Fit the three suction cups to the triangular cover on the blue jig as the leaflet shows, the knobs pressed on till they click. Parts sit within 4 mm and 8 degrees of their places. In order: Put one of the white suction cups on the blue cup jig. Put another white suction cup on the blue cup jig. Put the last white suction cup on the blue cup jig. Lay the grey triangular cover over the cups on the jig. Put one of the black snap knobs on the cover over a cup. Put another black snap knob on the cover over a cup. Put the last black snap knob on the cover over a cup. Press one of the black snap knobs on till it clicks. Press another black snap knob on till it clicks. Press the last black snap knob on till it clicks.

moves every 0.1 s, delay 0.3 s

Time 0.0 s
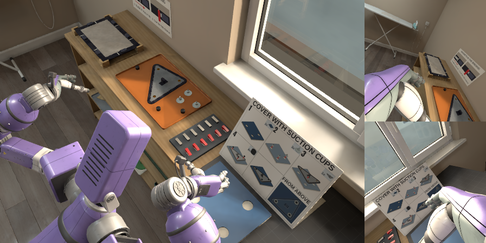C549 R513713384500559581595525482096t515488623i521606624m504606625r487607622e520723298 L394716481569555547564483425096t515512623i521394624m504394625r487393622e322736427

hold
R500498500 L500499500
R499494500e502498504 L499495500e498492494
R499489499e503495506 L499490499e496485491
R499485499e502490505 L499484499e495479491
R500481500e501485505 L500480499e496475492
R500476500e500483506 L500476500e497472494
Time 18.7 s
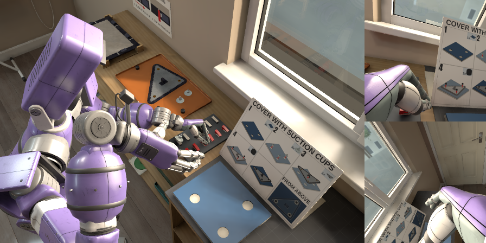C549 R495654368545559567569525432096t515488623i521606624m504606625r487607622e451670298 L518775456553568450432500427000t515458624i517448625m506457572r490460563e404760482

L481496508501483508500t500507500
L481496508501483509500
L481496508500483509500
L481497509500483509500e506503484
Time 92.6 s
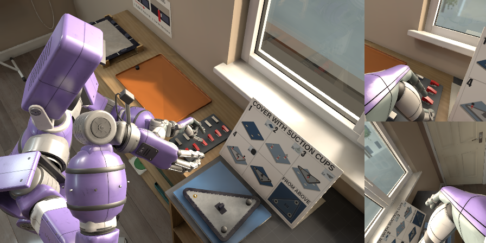C549 R495654368545559567569525432096t515488623i521606624m504606625r487607622e451670298 L512774465571569483478499402017t515475624i515431626m506456574r490459566e409757486

L476501547501480500500e486498505
L476501547501480500500e488499504
L477500545500480500500e490499503
L477500544500480500500e492498502
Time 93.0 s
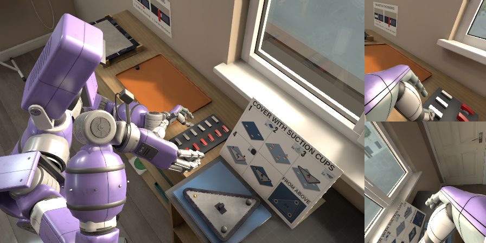C549 R495654368545559567569525432096t515488623i521606624m504606625r487607622e450670298 L501774486573568504507499400017t515475624i515431626m506456574r490459566e401756489

L476500544501479500500e493498501
L476501542501480500500e495499501
L476500542500480500500e497501499
L476501541500480500500e498506490
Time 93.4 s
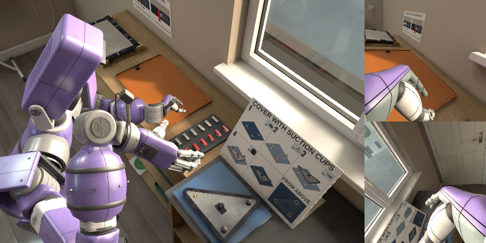C549 R495654368545559567569525432096t515488623i521606624m504606625r487607622e451670298 L491774506569568525534499406017t515475624i515431626m506456574r490459566e396755491

L477500540501480500500e501507487
L475500540501480500500e504509484
L475500539501480500500e507507487
L475500538500480500500e511507486
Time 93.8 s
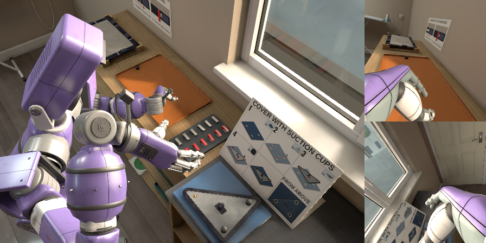C549 R495654368545559567569525432096t515488623i521606624m504606625r487607622e451670298 L480774524559568543559499419017t515475624i515431626m506456574r490459566e394756490

L475499539501480500500e514505490
L474501537501480500500e516504490
L474500536501480500500e517501496
L473500536500480500500e519499498
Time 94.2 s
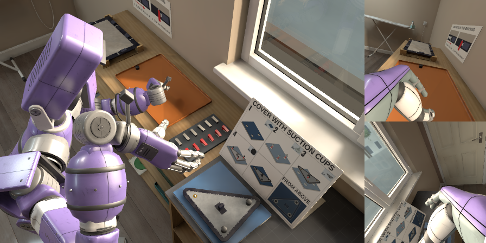C549 R495654368545559567569525432096t515488623i521606624m504606625r487607622e451670298 L469774541545568559580500440017t515475624i515431626m506456574r490459566e397759484

L473501535500481500500e520498501
L472501534501480500500e520496505
L471502534501480500500e523494506
L470504534501480500500e522492510
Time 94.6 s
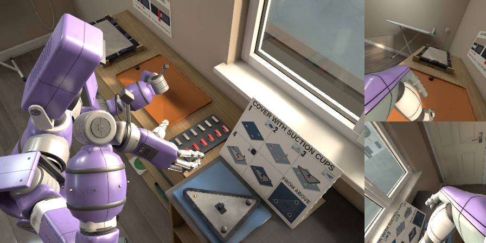C549 R495654368545559567569525432096t515488623i521606624m504606625r487607622e450670298 L457774557526567569594500465017t515475624i515431626m506456574r490459566e403760482

L471506531500481501500
L473508527500483501500
L477509523501486500500
L484511516501490500500
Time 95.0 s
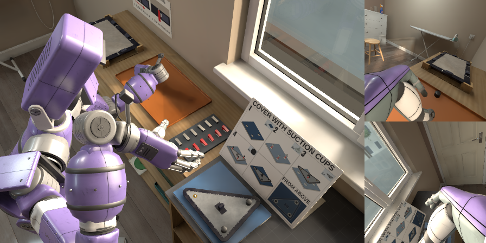C549 R495654368545559567569525432096t515488623i521606624m504606625r487607622e450670298 L444776571505567574600500493017t515475624i515431626m506456574r490459566e412757485

L490509509500494500500
L496506504
hold
L500500500
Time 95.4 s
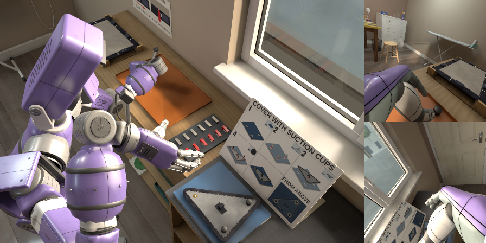C549 R495654368545559567569525432096t515488623i521606624m504606625r487607622e451670298 L433780581489567574599500514017t515475624i515431626m506456574r490459566e417752492

hold
L500501500
L500504504
L500508508
L500512512
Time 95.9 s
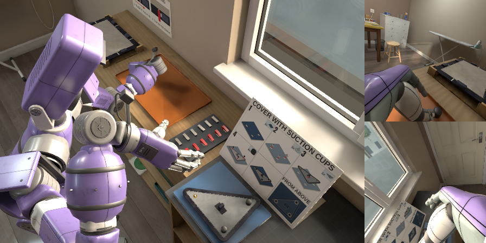C549 R495654368545559567569525432096t515488623i521606624m504606625r487607622e451670298 L432781582488567573599500516017t515475624i515431626m506456574r490459566e417752492

L499516515
L499516516
L498516514
L499512511
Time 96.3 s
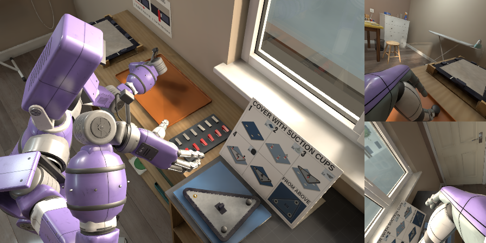C549 R495654368545559567569525432096t515488623i521606624m504606625r487607622e451670298 L432784585488567573599501516017t515475624i515431626m506456574r490459566e419750494

L499508508
L499504504
hold
hold
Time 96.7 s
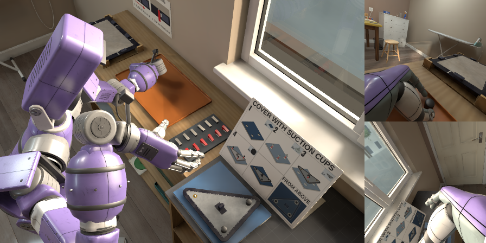C549 R495654368545559567569525432096t515488623i521606624m504606625r487607622e451670298 L431791591488567573599501516017t515475624i515431626m506456574r490459566e422745499

Lt500498500i500503500
Lt500495500i500505500
L500500500t499495500i500505500
Lt499496500i500506500
Lt499496500i500506500
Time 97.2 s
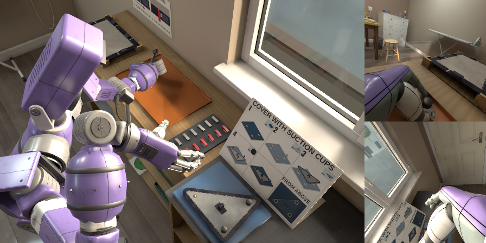C549 R495654368545559567569525432096t515488623i521606624m504606625r487607622e451670298 L431792592488567573599500516017t516475624i515431626m506456574r490459566e423744500

Lt499500500i500502500
Lt500496498i501505498
Lt500491497i501509497m500500497r500500497
Lt500493498i501506498
